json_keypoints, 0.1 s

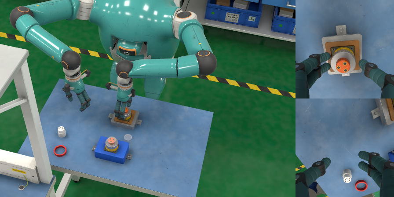R 507 -120 907, -1 1 -100, 40 92 0, 54, tips 0 -36 146, 12 35 147, -12 35 147. L 451 68 860, 1 0 -100, -99 14 -1, 55, tips 0 36 145, 12 -35 147, -12 -36 147. Base. Camera 1608 408 2263, -66 -14 -74, -25 97 4
{"right": {"points": [508.0, -120.6, 1027.1, 492.5, -153.8, 907.0, 521.7, -86.0, 907.2], "thumb": [0.0, -36.3, 145.8], "index": [11.5, 34.6, 146.9], "middle": [-11.5, 34.6, 146.9]}, "left": {"points": [450.2, 68.1, 979.8, 414.3, 73.7, 859.6, 488.0, 63.1, 860.1], "thumb": [0.0, 36.1, 145.0], "index": [11.5, -35.3, 146.5], "middle": [-11.5, -35.7, 146.8]}, "base": [0.0, 0.0, 0.000]}

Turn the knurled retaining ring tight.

{"right": {"points": [508.3, -120.4, 1026.9, 492.4, -153.9, 906.8, 521.9, -85.8, 906.9], "thumb": [0.0, -36.6, 145.8], "index": [11.5, 34.5, 147.0], "middle": [-11.5, 35.0, 147.0]}, "left": {"points": [450.3, 66.9, 979.4, 415.9, 55.0, 859.1, 487.0, 79.6, 859.8], "index": [11.5, -35.7, 146.5], "middle": [-11.5, -36.4, 146.9]}}
